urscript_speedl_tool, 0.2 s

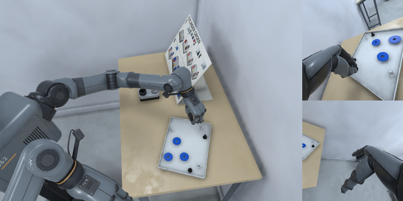R -165 606 159, 0 100 0, 89 0 -45, 96, tips 17 -13 122, 29 106 123, 6 107 125, -18 107 121. L 119 840 541, 0 100 0, -62 1 78, 0, tips 17 -38 124, 24 -52 125, 6 -54 125, -13 -41 59. Base. Camera 915, -7 78 62, 100 9 0

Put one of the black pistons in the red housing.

speedl(in_tool([0.000, 0.000, 0.000, 0.00, 0.00, 0.00]), a=5) # right
rq_move(0) # right
set_thumb([0.000, 0.000, 0.000]) # right
set_index([0.000, 0.000, 0.000]) # right
set_middle([0.000, 0.000, 0.000]) # right
set_ring([0.000, 0.000, 0.000]) # right
speedl(in_tool([-0.005, 0.175, -0.078, 0.00, 0.00, 0.00]), a=5) # left
rq_move(255) # left
set_thumb([0.000, 0.000, 0.000]) # left
set_index([0.000, 0.000, 0.000]) # left
set_middle([0.000, 0.000, 0.000]) # left
set_ring([0.000, 0.000, 0.000]) # left
set_base([0.000, 0.000, 0.00])
